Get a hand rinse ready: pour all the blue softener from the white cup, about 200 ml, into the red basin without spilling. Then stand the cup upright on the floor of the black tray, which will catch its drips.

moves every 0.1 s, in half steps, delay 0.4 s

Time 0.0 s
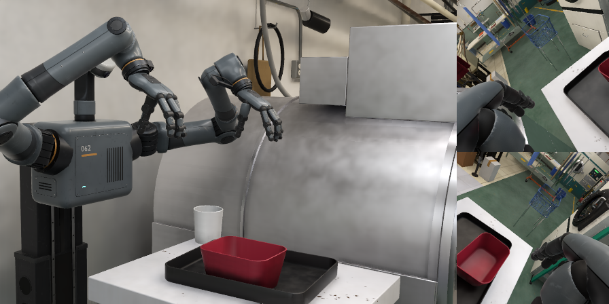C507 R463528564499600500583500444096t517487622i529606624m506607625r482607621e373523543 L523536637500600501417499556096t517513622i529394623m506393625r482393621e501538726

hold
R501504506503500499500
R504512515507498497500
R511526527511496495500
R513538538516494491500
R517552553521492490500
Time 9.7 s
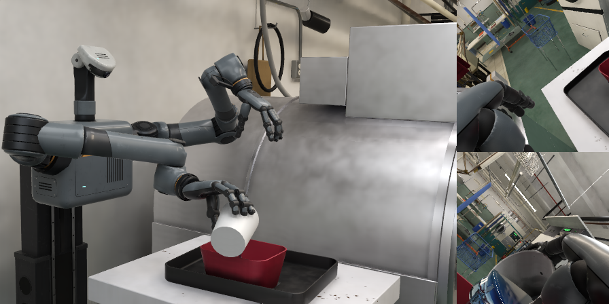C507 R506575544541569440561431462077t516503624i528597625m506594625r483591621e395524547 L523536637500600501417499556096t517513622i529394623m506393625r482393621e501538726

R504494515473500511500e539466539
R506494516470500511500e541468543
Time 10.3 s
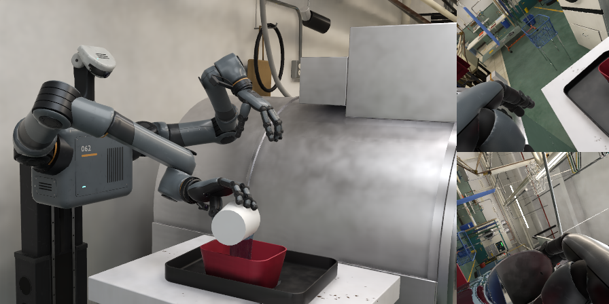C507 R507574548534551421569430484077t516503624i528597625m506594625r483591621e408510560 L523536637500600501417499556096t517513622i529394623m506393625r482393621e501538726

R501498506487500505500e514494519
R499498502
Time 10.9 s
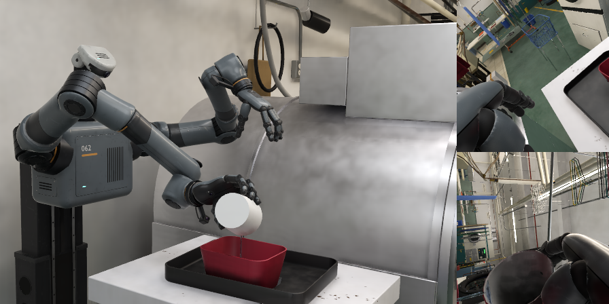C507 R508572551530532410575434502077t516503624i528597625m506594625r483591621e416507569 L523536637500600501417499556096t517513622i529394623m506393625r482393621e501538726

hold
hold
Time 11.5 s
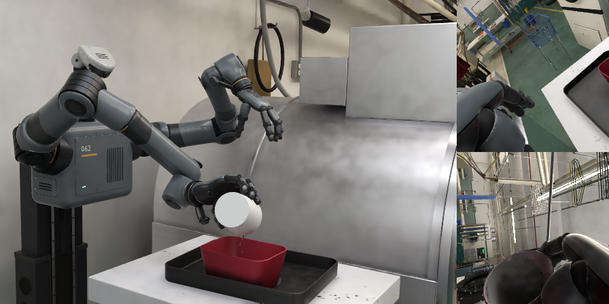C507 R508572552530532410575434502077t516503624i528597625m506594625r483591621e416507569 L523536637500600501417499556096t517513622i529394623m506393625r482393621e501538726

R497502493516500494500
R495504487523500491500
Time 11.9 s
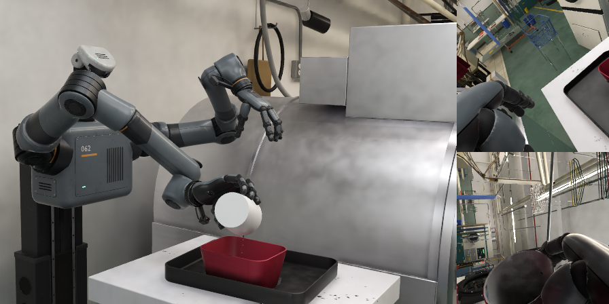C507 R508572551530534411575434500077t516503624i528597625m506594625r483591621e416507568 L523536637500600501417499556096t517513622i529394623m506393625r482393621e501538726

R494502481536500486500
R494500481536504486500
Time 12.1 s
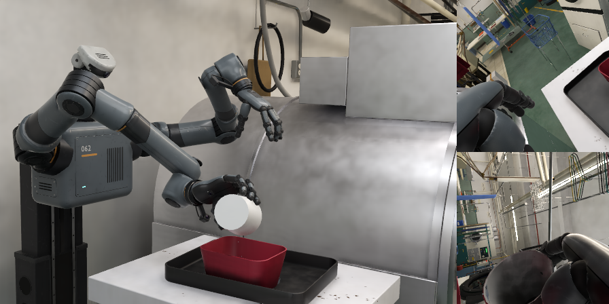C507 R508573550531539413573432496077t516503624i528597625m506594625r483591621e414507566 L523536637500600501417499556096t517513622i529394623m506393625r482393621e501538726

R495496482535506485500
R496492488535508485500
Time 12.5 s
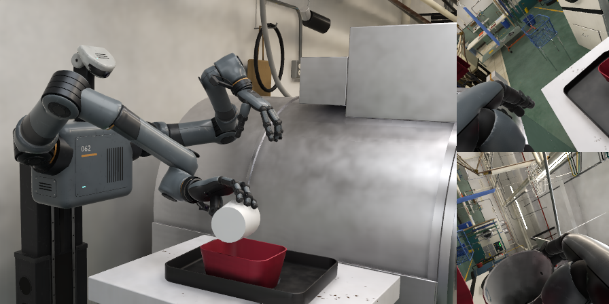C507 R507574547535557426567429477077t516503624i528597625m506594625r483591621e406508560 L522536637500600501417499556096t517513622i529394623m506393625r482393621e501538726

R495488521532512485500
R497484537532512485500
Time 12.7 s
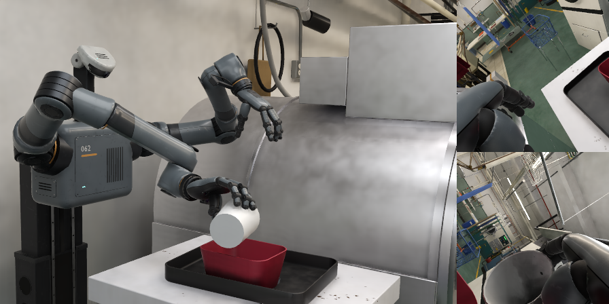C507 R506574545536565433562430466077t516503624i528597625m506594625r483591621e403508558 L523536637500600501417499556096t517513622i529394623m506393625r482393621e501538726

R498484549531512483500
R498486559531514483500
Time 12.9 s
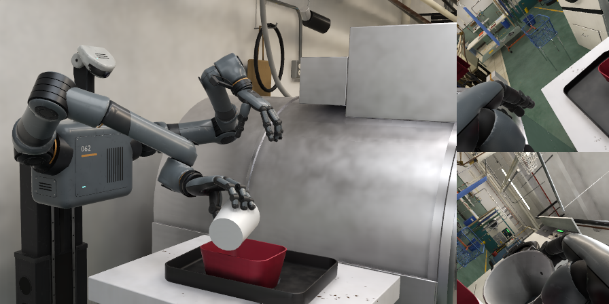C507 R506573546537571441557432454077t516503624i528597625m506594625r483591621e401509557 L523536637500600501417499556096t517513622i529394623m506393625r482393621e501538726

R497486568530514482500
R498486574530514482500
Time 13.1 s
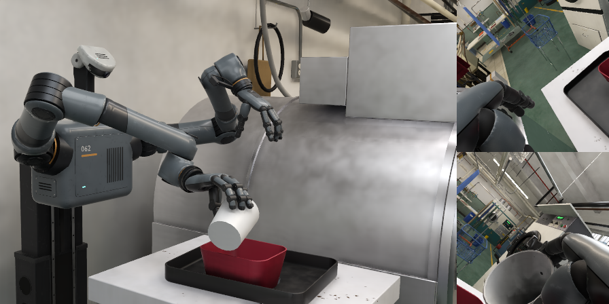C507 R506572548539576448551435443077t516503624i528597625m506594625r483591621e401508556 L522536637500600501417499556096t517513622i529394623m506393625r482393621e501538726

R497490578530514482500
R496492580528514480500
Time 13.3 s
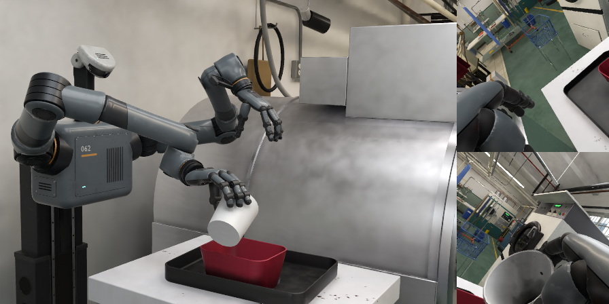C507 R505570554542579455544439433077t516503624i528597625m506594625r483591621e401508557 L522536637500600501417499556096t517513622i529394623m506393625r482393621e501538726

R496496580527514478500
R495498579527514478500
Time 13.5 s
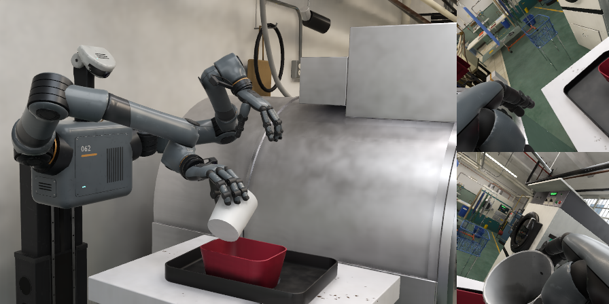C507 R505569562545581462536445425077t516503624i528597625m506594625r483591621e403508558 L523536637500600501417499556096t517513622i529394623m506393625r482393621e501538726

R494502576527512478500
R495508571526512476500
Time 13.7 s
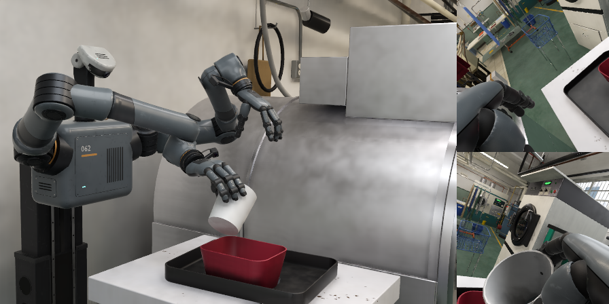C507 R505568571549581469528452417077t516503624i528597625m506594625r483591621e406509559 L523536637500600501417499556096t517513622i529394623m506393625r482393621e501538726

R495516564526512476500
R494524559526512476500
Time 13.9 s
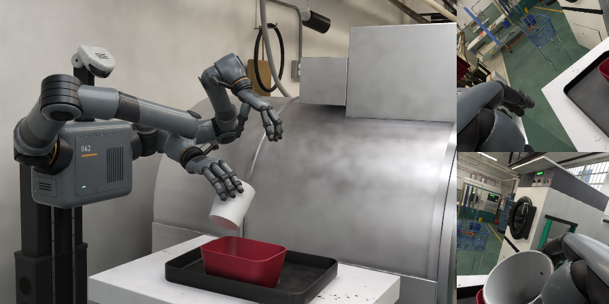C507 R504567580555580475519459411077t516503624i528597625m506594625r483591621e410510561 L523536637500600501417499556096t517513622i529394623m506393625r482393621e501538726

R494534547525512474500
R493540534525510474500
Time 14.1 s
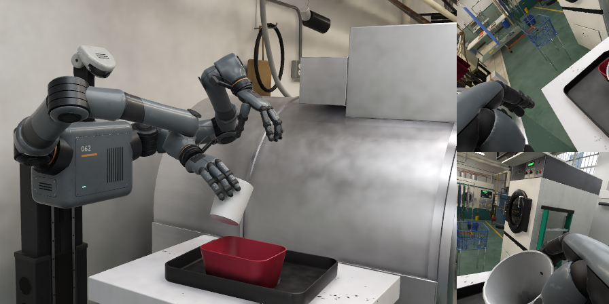C507 R504568588560577480512467406077t516503624i528597625m506594625r483591621e413511563 L523536637500600501417499556096t517513622i529394623m506393625r482393621e501538726

R492550519524508473500
R492560509523506474500
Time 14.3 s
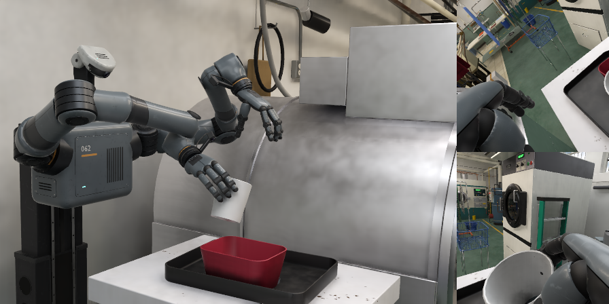C507 R503569595566573485504476403077t516503624i528597625m506594625r483591621e416514564 L523536637500600501417499556096t517513622i529394623m506393625r482393621e501538726

R494574501514504483500
R498582499
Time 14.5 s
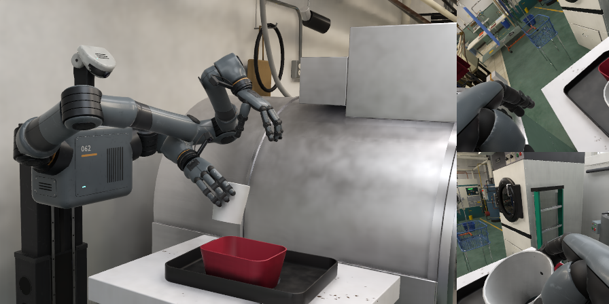C507 R503573600573568489498486401077t516503624i528597625m506594625r483591621e419518565 L523536637500600501417499556096t517513622i529394623m506393625r482393621e501538726

R500570500
R500550500
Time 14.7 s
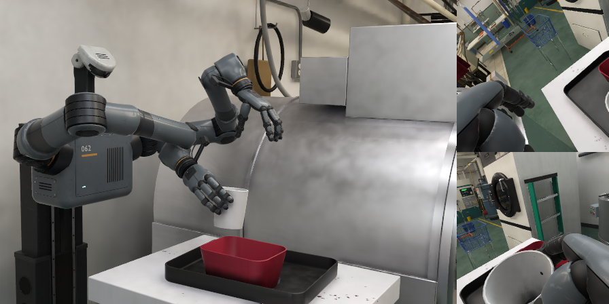C507 R502579602579561492494495400077t516503624i528597625m506594625r483591621e420522564 L523536637500600501417499556096t517513622i529394623m506393625r482393621e501538726

R500530500
R498518499
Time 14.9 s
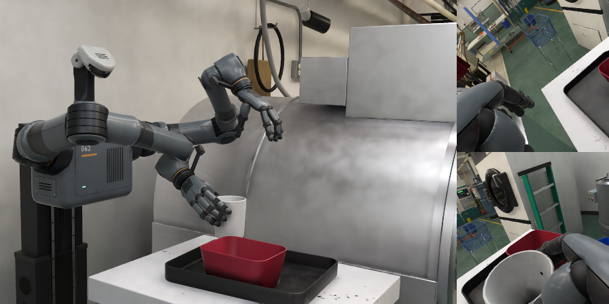C507 R502587602582557494493500400077t516503624i528597625m506594625r483591621e422527564 L522536637500600501417499556096t517513622i529394623m506393625r482393621e501538726

R498514499
R498512499t502519500i499487502m500495500
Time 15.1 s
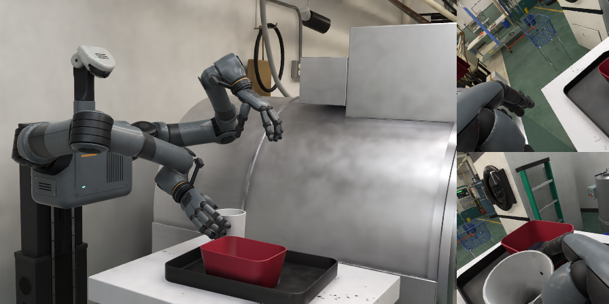C507 R502594602582557494493500400077t516503624i528597625m506594625r483591621e424531564 L523536637500600501417499556096t517513622i529394623m506393625r482393621e501538726

R500506500t501506501i500496501m500498500
R500502500t500499500i500501500m500501500r500501500
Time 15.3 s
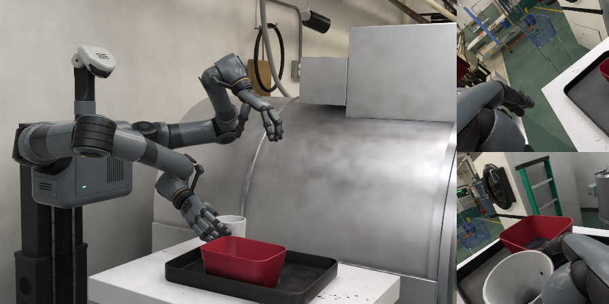C507 R502597603582557494493500400077t516503624i528597625m506594625r483591621e424532565 L523536637500600501417499556096t517513622i529394623m506393625r482393621e501538726

Rt500499500i500501500m500501500r500502500
Rt500499500i500502500m500502500r500503500
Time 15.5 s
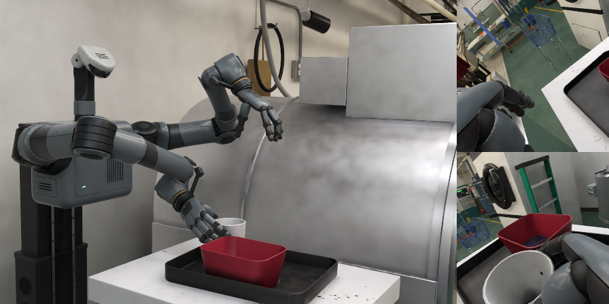C507 R502598602582557494493500400077t516503624i528597625m506594625r483591621e425533565 L522536637500600501417499556096t517513622i529394623m506393625r482393621e501538726

Rt500498500i500502500m500503500r500503500
Rt500495500i500504499m500507500r499507500
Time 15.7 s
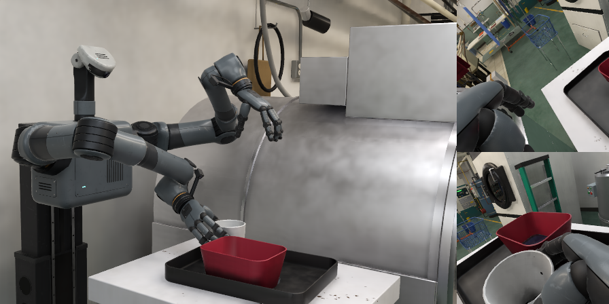C507 R502599602582557494493500400078t515501624i528598625m506594625r483591621e425533565 L523536637500600501417499556096t517513622i529394623m506393625r482393621e501538726

Rt501492499i500504499m500507500r499508500
Rt501493499i500502500m500505500r499508500
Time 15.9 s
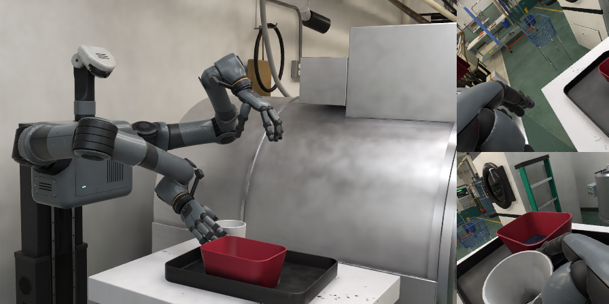C507 R502599602582557494493500400081t515500624i528600625m506595625r483592621e425533565 L523536637500600501417499556096t517513622i529394623m506393625r482393621e501538726

Rt501496499
hold
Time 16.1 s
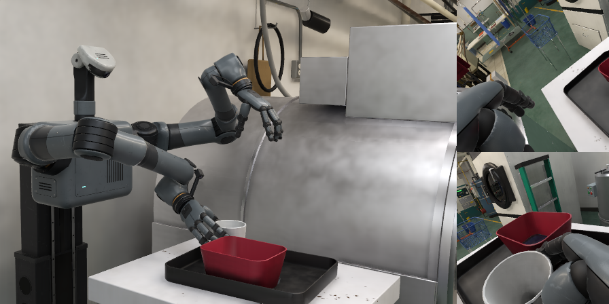C507 R502599602582557494493500400084t515499624i529601625m506597625r483594621e425533565 L522536637500600501417499556096t517513622i529394623m506393625r482393621e501538726

Rt501499500
Rt501499500
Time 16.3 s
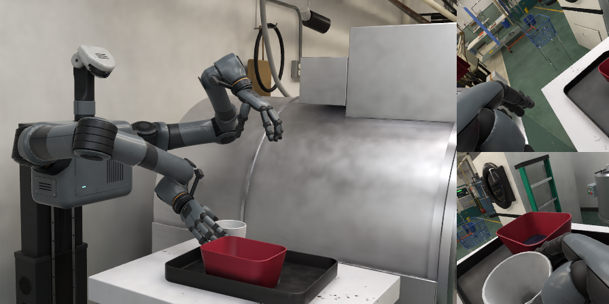C507 R502599602582557494493500400094t516493624i529604624m506602625r483601621e425533565 L523536637500600501417499556096t517513622i529394623m506393625r482393621e501538726

hold
hold
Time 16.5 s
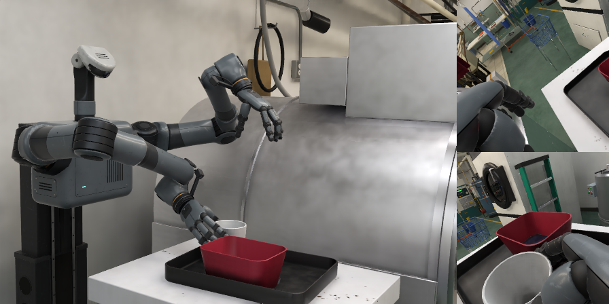C507 R502599602582557494493500400096t516491623i529604624m506603625r482604621e425533565 L523536637500600501417499556096t517513622i529394623m506393625r482393621e501538726

R492494502
R482486502t500497499i500502499m500504500r500503500
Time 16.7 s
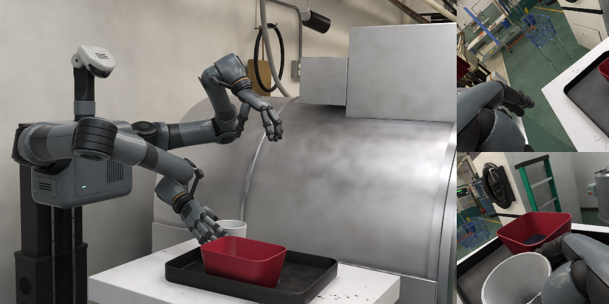C507 R502599602582557494493500400096t517490623i529604624m506604625r482604621e425533565 L522536637500600501417499556096t517513622i529394623m506393625r482393621e501538726

R464474502e487474494
R449460507e484448499
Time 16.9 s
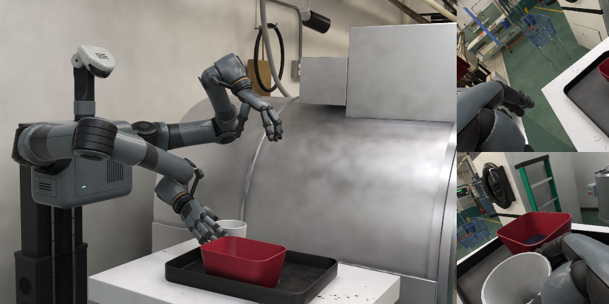C507 R502599602582557494493500400096t517490623i529604624m506604625r482604621e425533565 L523536637500600501417499556096t517513622i529394623m506393625r482393621e501538726

R435444506e473436496
R427434508e463446487
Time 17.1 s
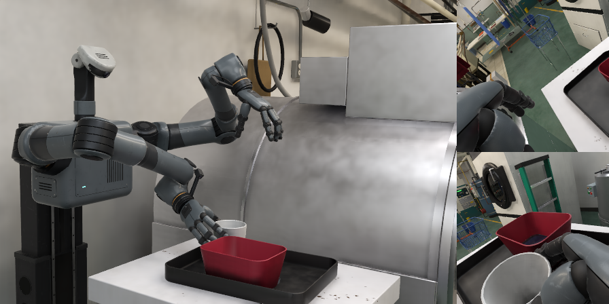C507 R501598602582557494493500400096t517490623i529604624m506604625r482604621e424532564 L523536637500600501417499556096t517513622i529394623m506393625r482393621e501538726

R429432507e458456483
R441436505e462458488
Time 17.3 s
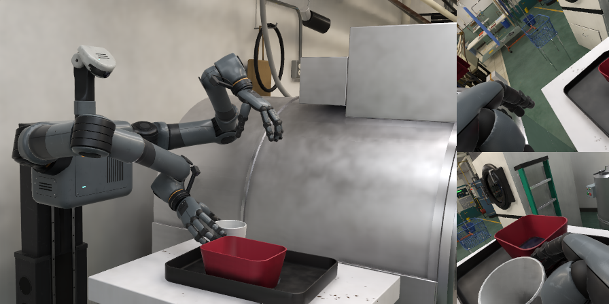C507 R496595603582557494493500400096t517488622i529605624m506607625r482607621e422526564 L523536637500600501417499556096t517513622i529394623m506393625r482393621e501538727

R459452503e471458500
R476470503e482460509
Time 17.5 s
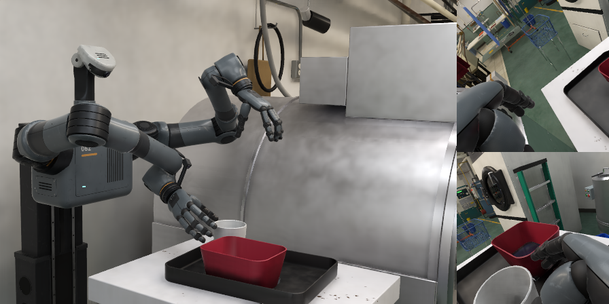C507 R489588603582557494493500400096t517487622i529606623m506607625r482607621e418520562 L523536637500600501417499556096t517513622i529394623m506393625r482393621e501538727

R489486502502502501500e490474508
hold
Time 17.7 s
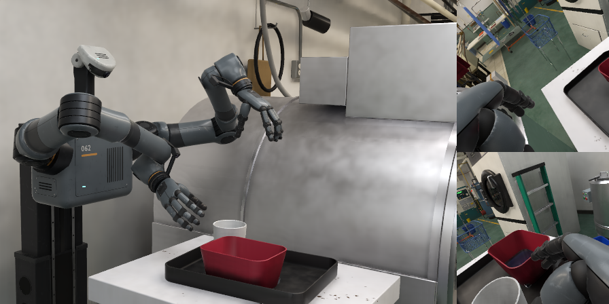C507 R482581604582557494493500400096t517487622i529606623m506607625r482607621e413515561 L522536637500600501417499556096t517513622i529394623m506393625r482393621e501538727

R500500500500500500500
hold
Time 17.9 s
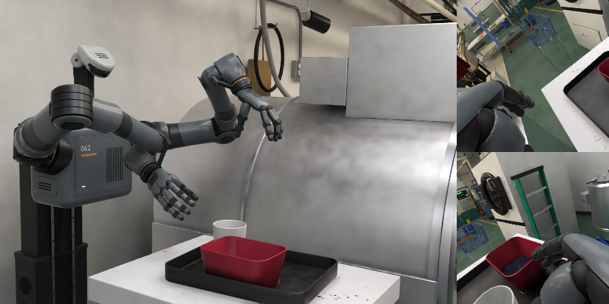C507 R478576604582557494493500400096t517487622i529606623m506607625r482607621e411511561 L522536637500600501417499556096t517513622i529394623m506393625r482393621e501538726

hold
R500500500
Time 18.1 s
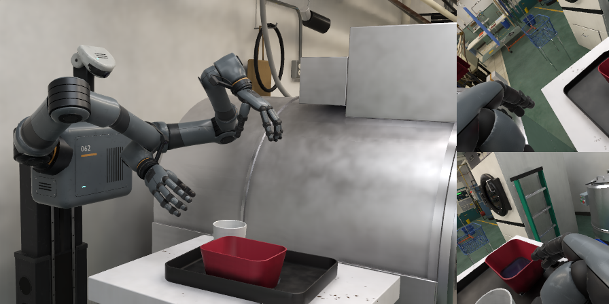C507 R477575604582557494493500400096t517487622i529606623m506607625r482607621e411510562 L522536637500600501417499556096t517513622i529394623m506393625r482393621e501538726

hold
hold
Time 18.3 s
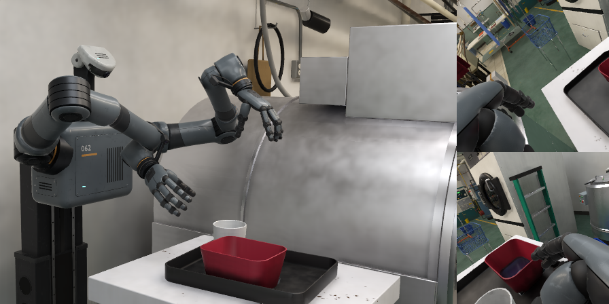C507 R477575604582557494493500400096t517487622i529606623m506607625r482607621e411510562 L523536637500600501417499556096t517513622i529394623m506393625r482393621e501538727

hold
hold
